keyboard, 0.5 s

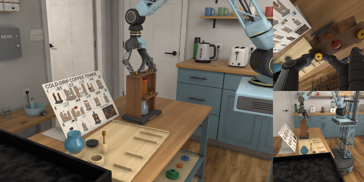R -2 257 1325, 1 100 0, 92 -1 39, 23, tips 0 -24 176, 30 110 169, 0 22 178, -30 105 171. Camera 1358, 0 28 96, 100 -1 0

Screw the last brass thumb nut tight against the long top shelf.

> d1 s1 e42 x15
